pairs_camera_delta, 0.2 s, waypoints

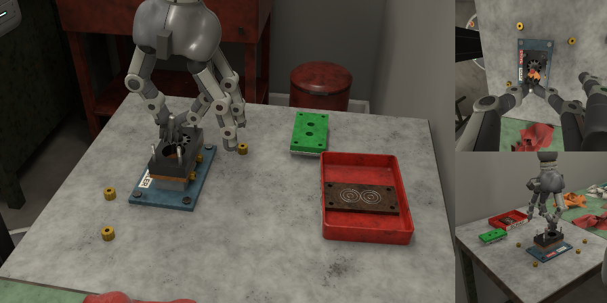R -80 -56 708, -12 77 62, 97 22 -9, 6, tips 0 -16 175, 30 95 176, 0 14 178, -30 94 176. Base. Camera 512, -3 -80 -60

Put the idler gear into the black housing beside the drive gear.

position x=+0 y=+11 z=+9 rotation rx=+0.1 ry=+0.1 rz=-0.2 grip=-6 thumb thumb_x=+0 thumb_y=+11 thumb_z=-5 index index_x=+0 index_y=+0 index_z=+0 middle middle_x=+0 middle_y=-16 middle_z=-7 ring ring_x=+0 ring_y=+1 ring_z=+0 | base forward=+0 left=+0 turn_left=+0.0
